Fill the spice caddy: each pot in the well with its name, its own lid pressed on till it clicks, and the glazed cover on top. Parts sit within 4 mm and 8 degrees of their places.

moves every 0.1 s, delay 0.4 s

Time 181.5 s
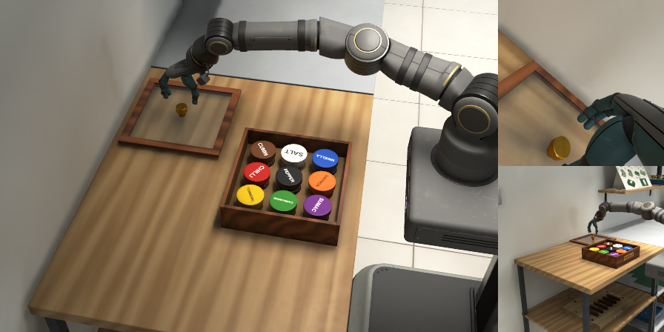C546 R456753551501600499407501537060t513503604i517576605m503575605e558704530

R500515500t500507500i500494500m500495500
R501529500
R501532500i500494500m500495500
R501523501t500505500i500494500m500495500
Rt500505500i500494500m500495500
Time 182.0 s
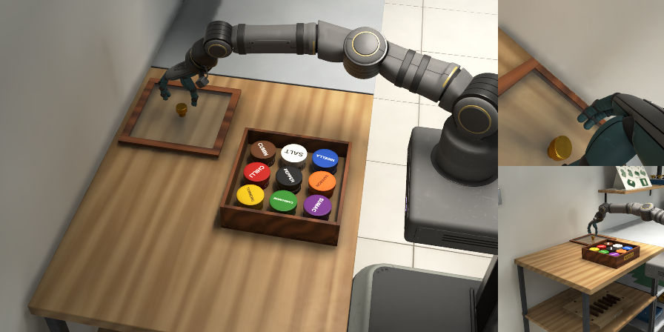C546 R455754551500600500407500537060t513503604i517576605m503576605e557705529

Rm500495500
R500501500t500504500i500495500m500495500
Rt500504500i500495500m500495500
Rm500495500
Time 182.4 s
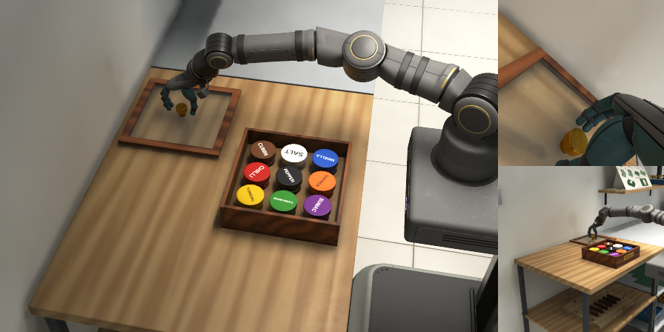C546 R455761551501600500407500537049t513509604i517570605m504571605e557708530

Rt500504500i500496500m500495500
Ri500496500m500495500
Rt500504500i500496500m500495500
R501499500i500496500m500495500
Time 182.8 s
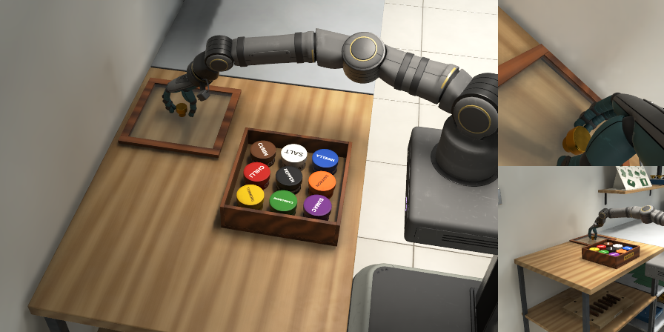C546 R455763551500600500407500537037t513514604i517563605m504564605e557709530

Rt500504500i500496500m500495500
Ri500496500m500495500
Rt500504500i500496500m500495500
Rt500504500i500496500m500495500
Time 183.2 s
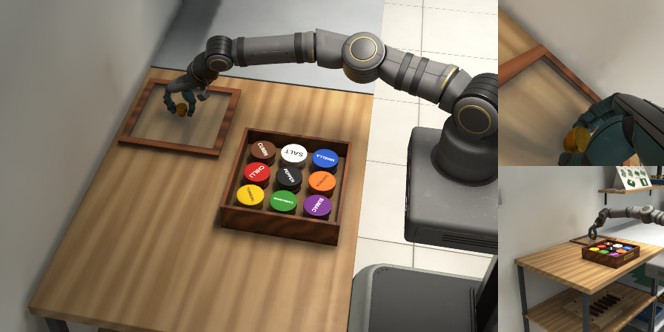C546 R455763551500600500407500537027t513518604i517558605m504558605e557709530

Rt500499500i500501500m500495500
Rm500495500
Rt500507499i500495499m500499499
Rt501515496i500490497m500497497
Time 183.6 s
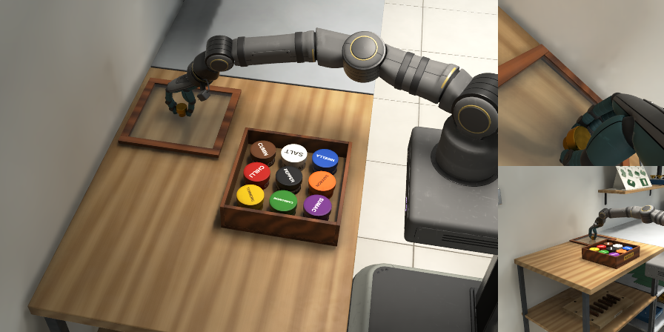C546 R455763551500600500407500537020t513521604i517554605m504552605e558709530

Rt501513497i500492498m500498498
Rt501513497i500492498m500496498
R500497500t501512497
R500494500t501513496i499491497m500495498
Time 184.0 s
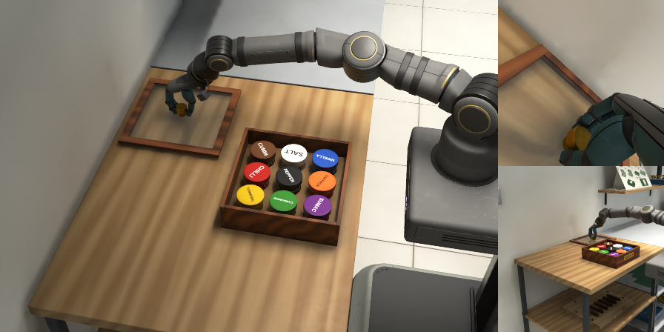C546 R455763551500600500407500537018t513521604i517554605m504549606e558709530

R500489500i499490497
R501482500
R502473499
R503465499t501513496i499489496
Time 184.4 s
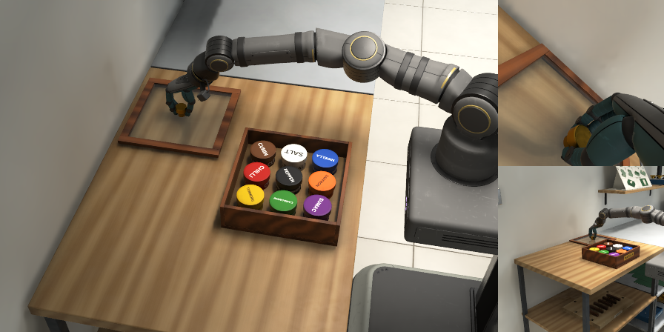C546 R455763551501600500407500537014t513524604i518552605m503549605e558709530

R506455495t501515496i499488496
R510448490t501517495i499486495
R518448482500500501500t502518494m501496498
R527454474
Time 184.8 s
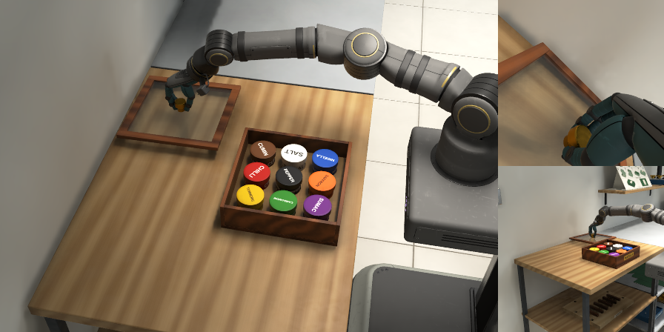C546 R455758551500600500407500537013t513525604i518552605m503547604e558707530

R535466467
R541479461
R545490457
R546497455
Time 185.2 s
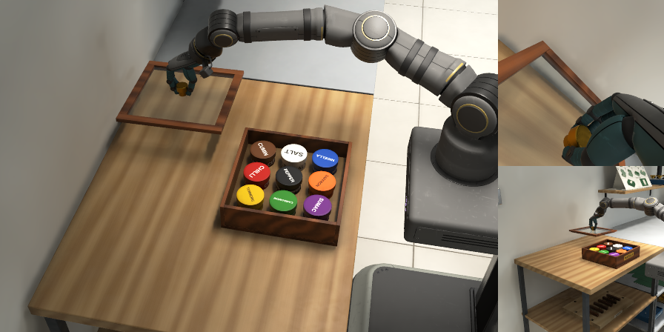C546 R459743547500600500407500537012t513525604i518552605m503547604e561698533

R547499455
R546500456499500500500
R546500456
R546500455
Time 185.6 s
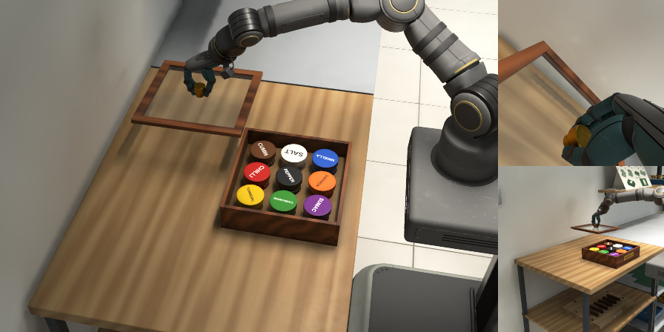C546 R471736535499600500407499537012t513525604i518552605m504547604e573682537

R546500455
R546500455
R546500455t501517494i499485494m500496499
R545499455499500500500
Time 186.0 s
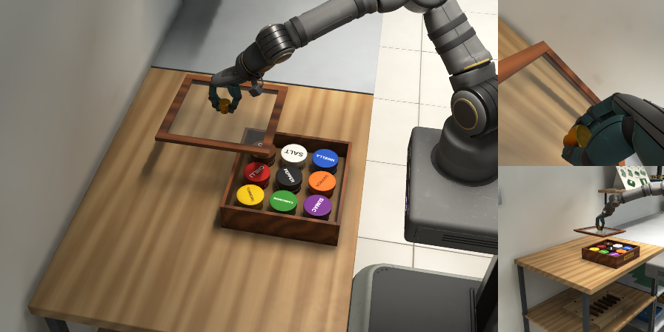C546 R485736521498600500407499537012t513525604i518552605m504547604e583671535

R543499457
R540500460
R535502466
R529503471
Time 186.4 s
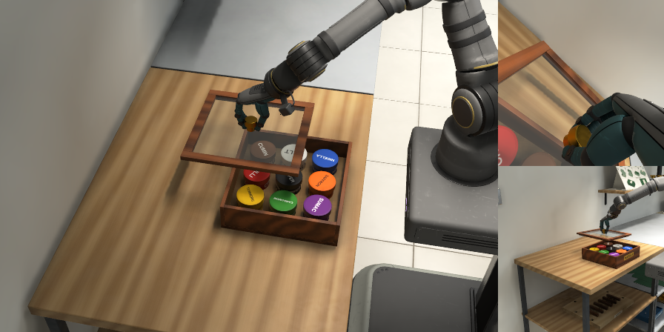C546 R500737507498600500407499537012t513525604i518552605m504548605e592661529

R523504478
R517505483499500500500
R511506489
R506506494
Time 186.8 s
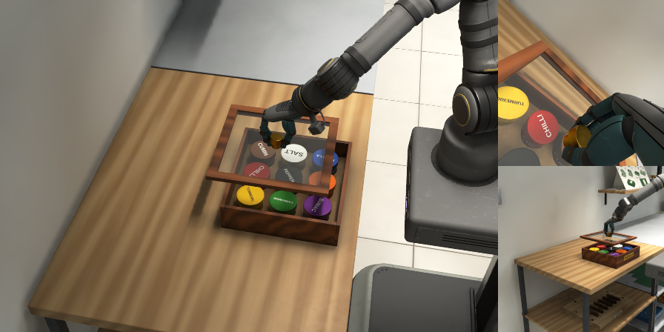C546 R511737495498600499407498537012t513525604i518552605m503548605e600655520

R502504498
hold
hold
hold
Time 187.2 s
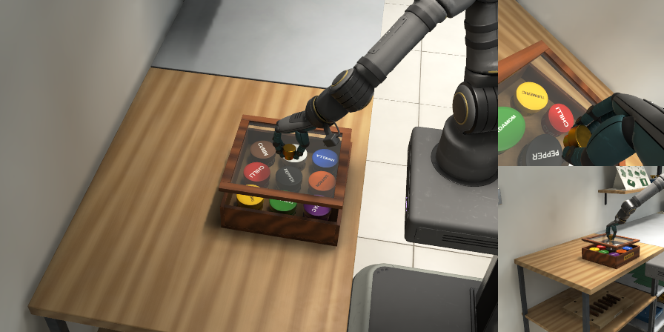C546 R518739489498600499407498537012t513525604i518552605m503548605e603653516

hold
hold
R499500501
hold
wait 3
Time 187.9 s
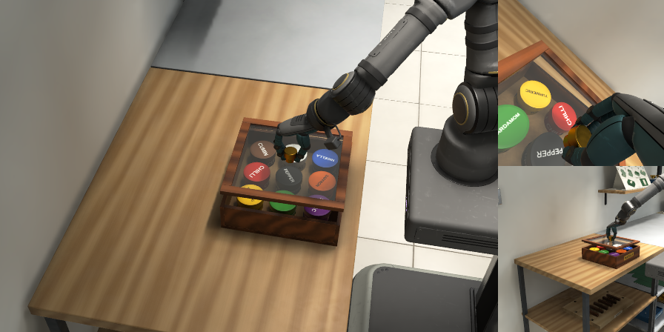C546 R518740488498600499407499537012t513525604i518552605m503548605e603652515

R499498501499496500500
R499499501498492500500
R499499501498488500500
R500499501498488500500
R500498501498491500500
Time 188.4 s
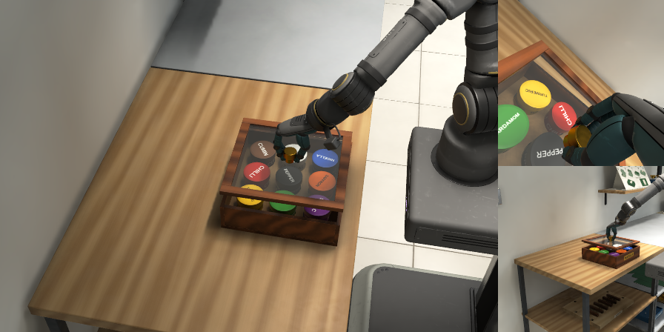C546 R518741488498600499407499537012t513525604i518552605m503548605e602652514

R500498501499495500500
hold
hold
hold
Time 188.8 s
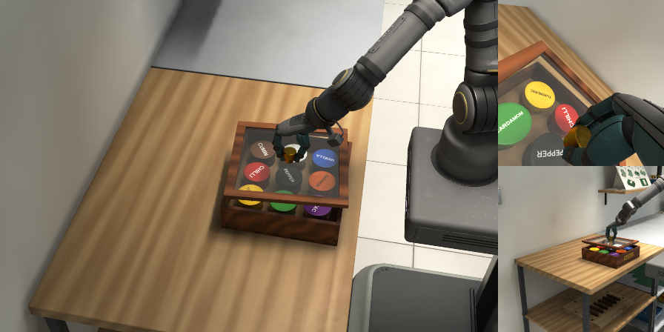C546 R518741488498600497404499528012t513525604i518552605m503548605e603654519

R501503498498500498500e496503504
R503508495496500497500e494504506
R503511495495500496500e493504506
R502511497495500497500
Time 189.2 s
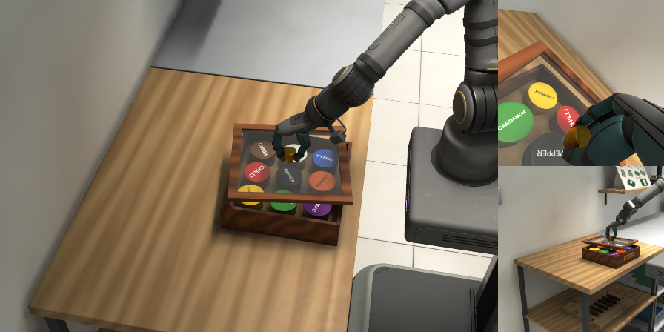C546 R518740489499600496403500523012t513525604i518552605m503548605e604654521

R500508501
R498506504
R496503506t503519494m500497499
R496502507
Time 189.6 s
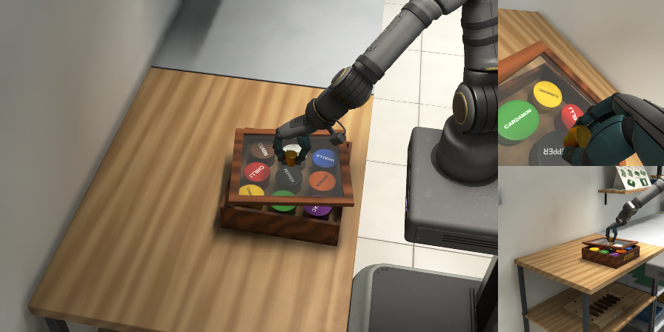C546 R518743487501600493403503523012t513525604i518552605m503548605e602655522

R496501507
R496501506
R497502504501500501500
R498503502502500501500
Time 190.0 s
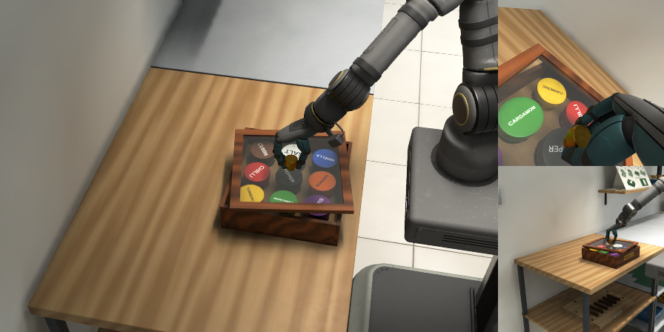C546 R518745488502600490403504523013t513524604i518551605m503548605e601656522

R500505500503500502500
R501506499503500502500
R502506498503500502500
R502507498
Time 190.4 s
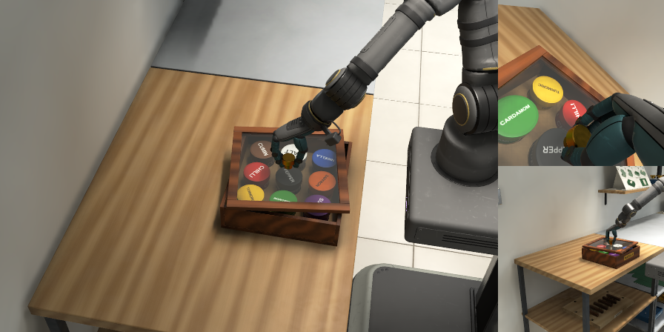C546 R517746489502600491403504523013t513524604i518551605m503547605e600656523

R502508498
R502509499t501519494i499488496m501496498
hold
hold
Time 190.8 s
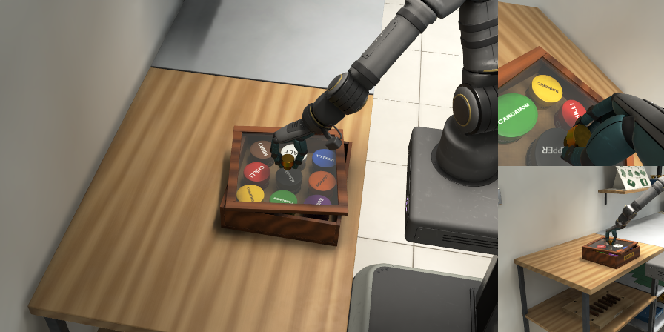C546 R517747489500600494403501523012t514524604i518551605m503547604e600654519

hold
hold
R502504501
R502499501
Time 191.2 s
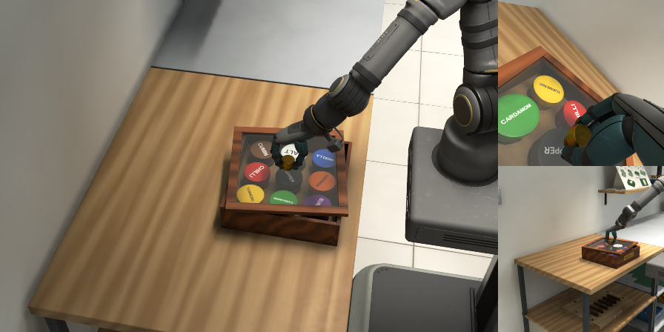C546 R517747489499600495403500523012t514525604i518551605m503548604e599654518

R502494501
R501489501
R500484501
R500483501
R500487501500500501500
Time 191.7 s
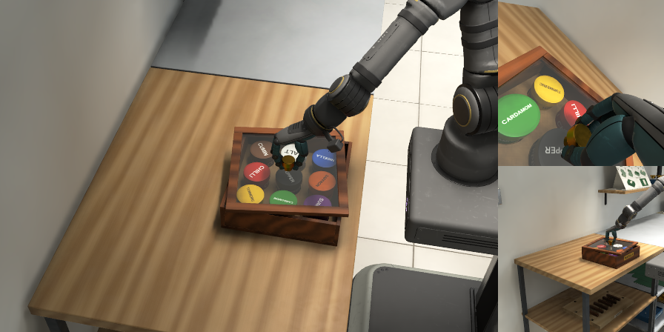C546 R517747489499600495403500523012t514525604i518552605m503548604e600654518

hold
hold
hold
hold
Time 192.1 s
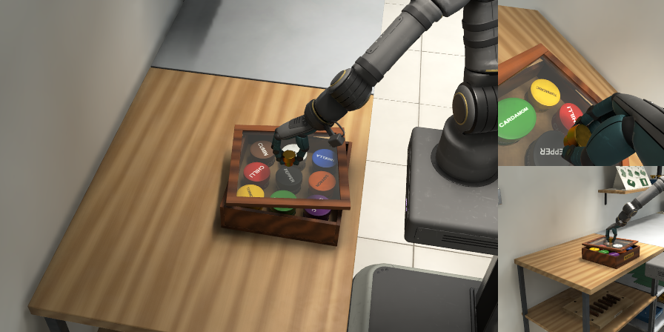C546 R518743489499600495403500523012t514525604i518552605m504548604e602654519

R500499499502504500500
R501499499503508499500
R501498498504512499500
R501498499504513499500
R500498499503510500500
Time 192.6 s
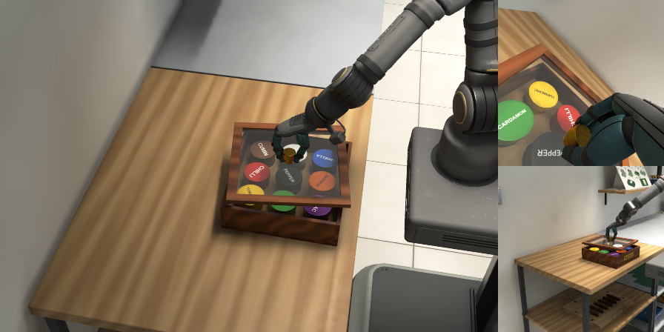C546 R518742489498600496403500523012t514525604i518552605m504548604e603654519

R500499500
hold
hold
hold
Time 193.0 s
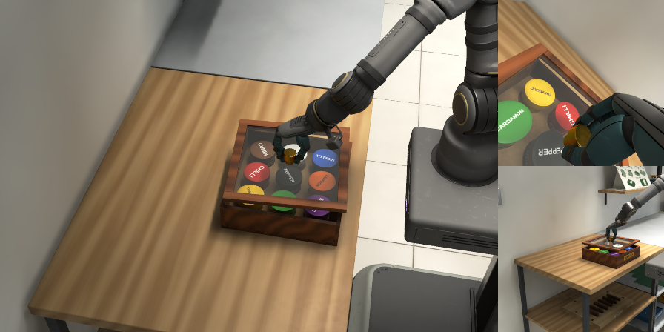C546 R518741488499600499406499533012t513525604i518552605m504548604e603652513

hold
R502501498498500498500
R504504496496501497500
R504507496495501496500
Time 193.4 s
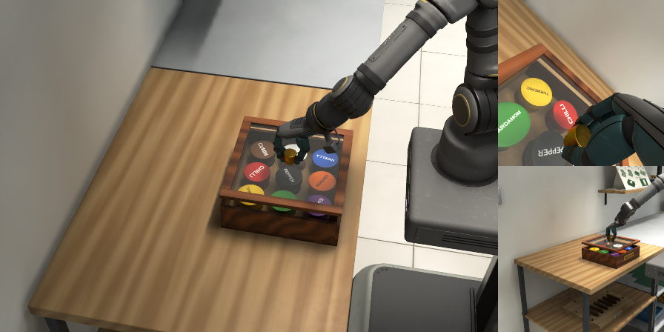C546 R518742488499600501407499538012t513525604i518552605m504548604e602652510

R502508498495501497500
R500507501t502518494i499486495m500495498
R498505503
R497503505
R496502507
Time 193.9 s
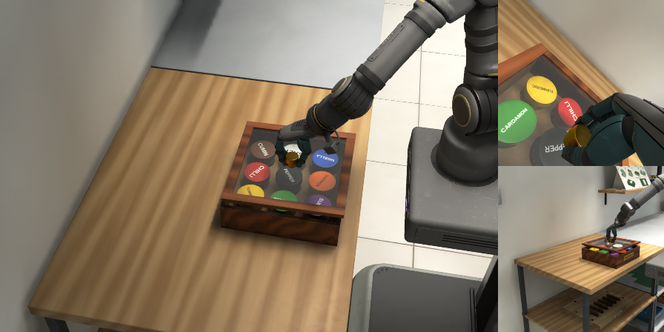C546 R519743487502600497408503538012t513525604i518552605m504548604e602652512

R495501507
R496500507
R497501504502500501500
R499503502503500502500
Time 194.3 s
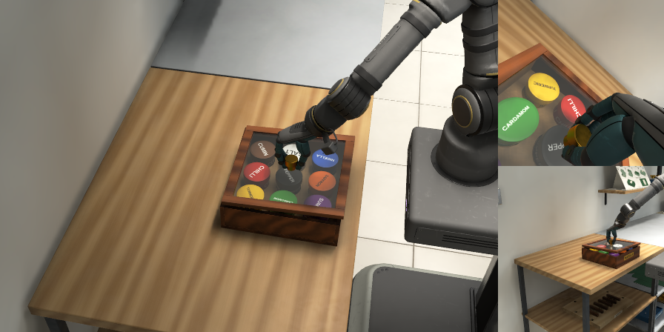C546 R519745488503600495408505539012t513525604i519552605m503547604e600653513

R500505501504500502500
R500506501504500503500
R500505500
R501505500503500502500
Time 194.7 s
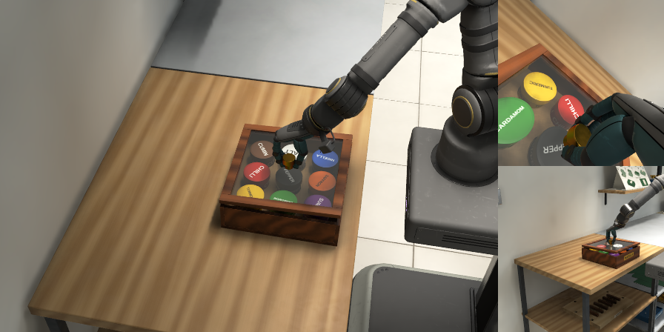C546 R518746489503600496408504538012t514525604i519552605m503547604e599653513

R501505500
R501504500
hold
hold
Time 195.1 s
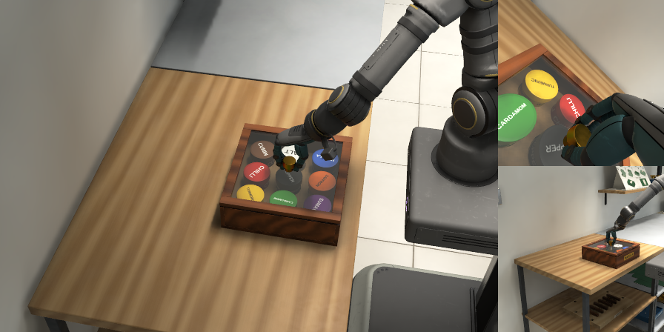C546 R518748489500600500408500538012t514525604i519552605m503547604e598653511

hold
Rt502514496i499490497m500497499
R500502501t501505499i499497499m500499500
Rt500499500i500501500m500501500
R500501501t500498500m500501500
R500500501t500498500i500502500m500502500
R501499501t500497500i500503500m500503500
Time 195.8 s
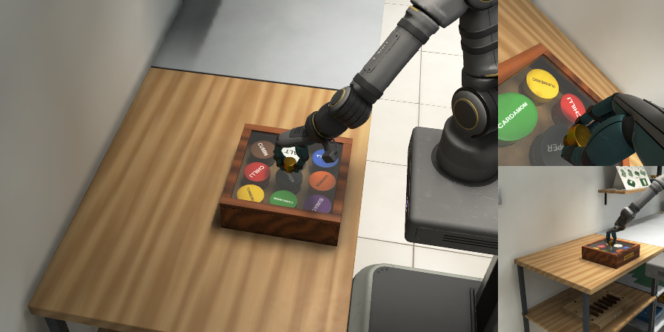C546 R518748489499600501408499538012t514525604i519552605m503547605e597653511

R501495501t500494500i500506500m500508500
R500489501t499487500i499513500m500515500
R500479500t499484501i499517500m500518501
R500470500t499482500i499518500m500520500e520495498
R500459500t500482500i500517500m501520500e519500518
R500451501t500485500i500514500m501518500e515506536
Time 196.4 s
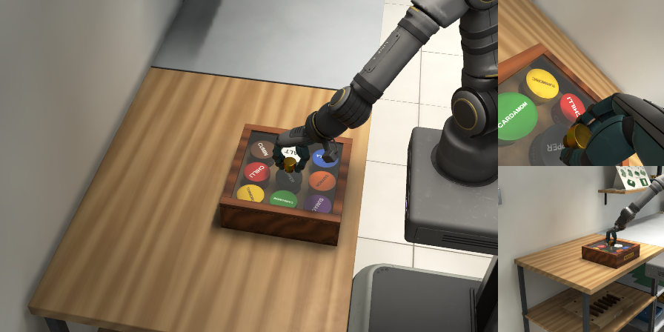C546 R518748489499600501408499538020t514521604i519556605m503551605e598653510

R500445501t500491500e513509541
R500446501e510509535
R500455501
R500466501
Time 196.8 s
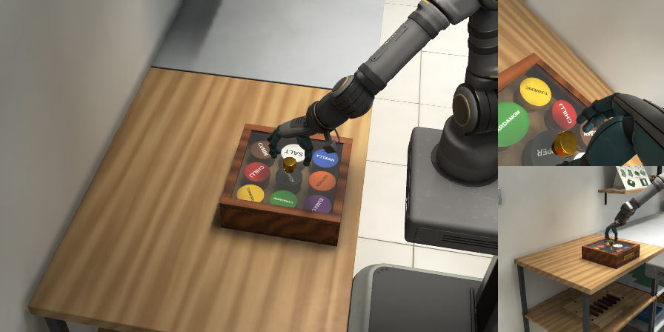C546 R518740488499600501408499538060t513502605i518576605m503574605e604651509

R499479501
hold
hold
hold
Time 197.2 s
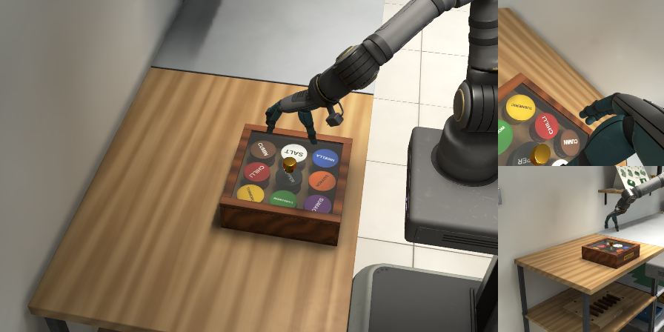C546 R518723488499600501408499538079t513493604i518585605m504585605e607654521

hold
hold
hold
hold
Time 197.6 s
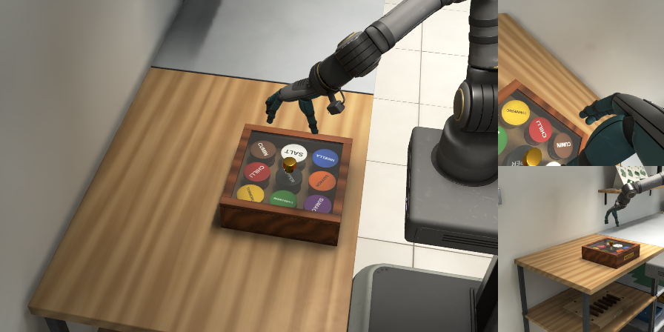C546 R518718489499600501408499538079t513493604i518585605m504585605e608654523

hold
hold
hold
hold
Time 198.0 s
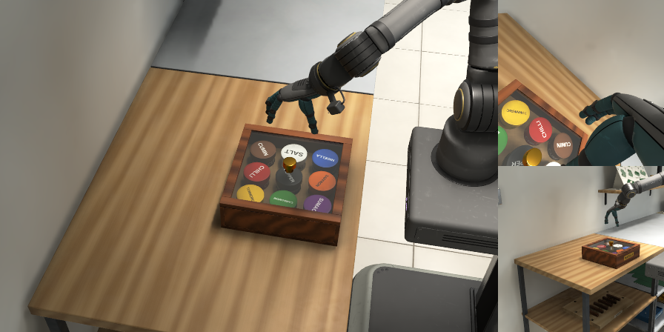C546 R518718489499600501408499538079t513493604i518585605m504585605e608654523

hold
hold
hold
hold
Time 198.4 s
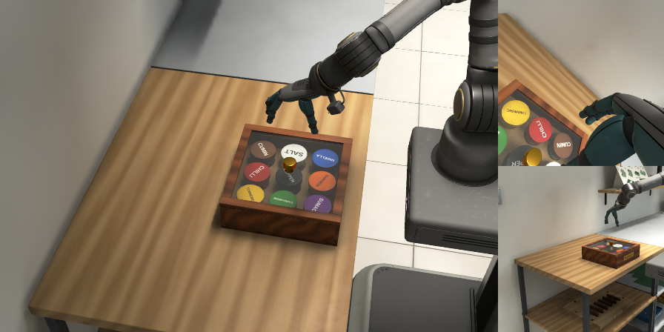C546 R518718489499600501408499538079t513493604i518585605m504585605e608654523

done
